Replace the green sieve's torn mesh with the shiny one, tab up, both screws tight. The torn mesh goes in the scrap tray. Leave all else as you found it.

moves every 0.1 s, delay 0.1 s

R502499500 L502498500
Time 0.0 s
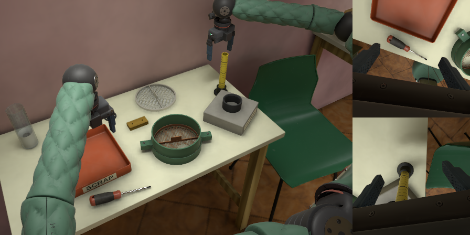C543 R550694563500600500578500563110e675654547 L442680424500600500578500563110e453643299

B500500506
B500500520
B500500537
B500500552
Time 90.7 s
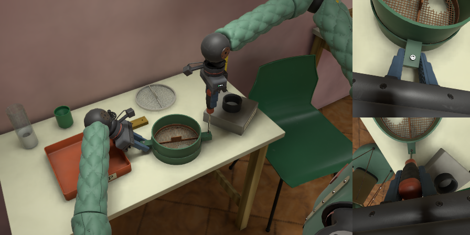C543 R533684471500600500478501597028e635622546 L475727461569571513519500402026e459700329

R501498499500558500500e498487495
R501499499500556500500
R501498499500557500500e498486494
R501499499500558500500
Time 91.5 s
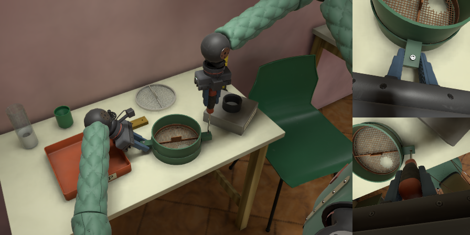C543 R533685471500600499598500522028e637609541 L475727461569571513519500402026e459700329

R501504499500480500500e493510503
R501501499500457500500e493516506
R502501499500445500500
R502501499500442500500e493522508
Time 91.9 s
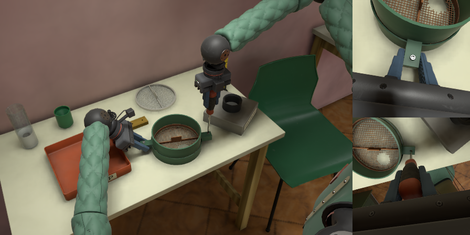C543 R533686471500600500585500552028e636611541 L475727461569571513519500402026e459700329

R501501500499441500500
R501501500499442500500e494521507
R501501500499443500500
R501501499500441500500e493519506
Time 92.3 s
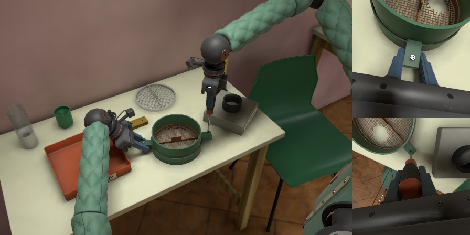C543 R533686471500600500521500598028e635618544 L475727461569571513519500402026e459700329

R501501499500441500500
R501501499499441500500e494519505
R501501499499442500500
R501501499499443499500e493518504
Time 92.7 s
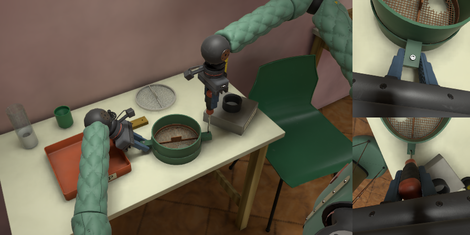C543 R533686471500600500443500582028e634623546 L475727461569571513519500402026e459700329

R501501499499442499500
R501501499499441499500e494518504
R502501499499442500500
R502501499500442500500e494517503
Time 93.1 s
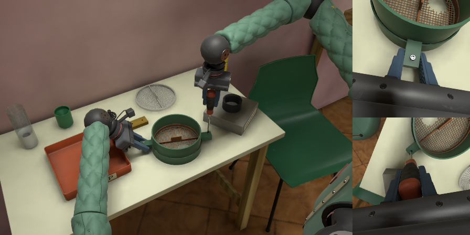C543 R532686472500600501401500516028e633629547 L475727461569571513519500402026e459700329

R502501499500441499500
R501501499500442499500e493515502
R501501499499442499500
R501501499500442499500e493516502
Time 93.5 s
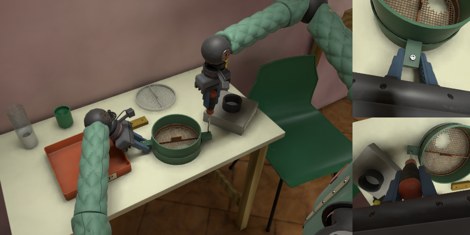C543 R532686471499600501420500440028e632634548 L475727461569571513519500402026e459700329

R502501499500442499500
R502501499500441499500e494516502
R502501500500442499500
R501501500500445499500e495515502
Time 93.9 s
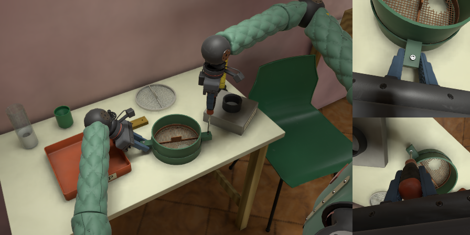C543 R532686471499600501489501401028e631639549 L475727461569571513519500402026e459700329

R501501500500465499500
R501501500500485499500
hold
hold
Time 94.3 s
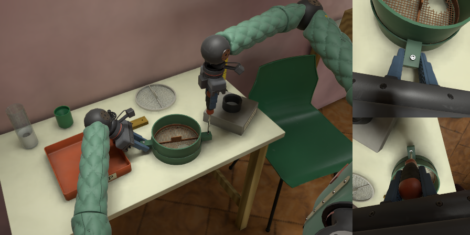C543 R532686471500600500530500405028e630641550 L475727461569571513519500402026e459700329

R502497500
R502493500500504500500
R501493500500523500500
R501496499500543499500e497493498
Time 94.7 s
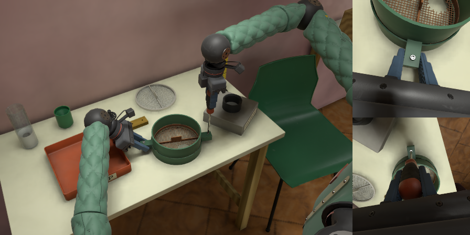C543 R533685471499600500525500403028e631641550 L475727461569571513519500402026e459700329

R501498499500555500500e500489498
R501497499500556500500
R501498500500559500500e499492498
R501498500500558500500
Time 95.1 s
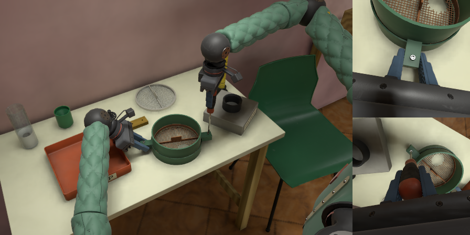C543 R533684471500600500452500413028e631637549 L475727461569571513519500402026e459700329

R502499500501558500500e499489497
R502499499500557500500
R501498499500557500500e499490497
R501498499500557500500
